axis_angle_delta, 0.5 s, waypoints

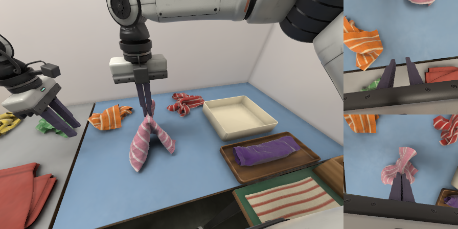R 466 -25 176, 0 0 -100, 0 -100 0, 2. L 511 230 118, 0 -14 -99, -100 2 -1, 30. Base. Head -15 42. Camera 151 -22 438, 72 -19 -67, -26 -97 0

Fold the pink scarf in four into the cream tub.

right position: 3.7 1.1 -1.4; rotation: -0.13 -0.37 -0.92 0.3; gripper: 0.0
left position: 0.0 0.0 0.0; rotation: 0.98 -0.14 0.11 0.4
base: 0.0 0.0 0.0
head: -0.1 0.0
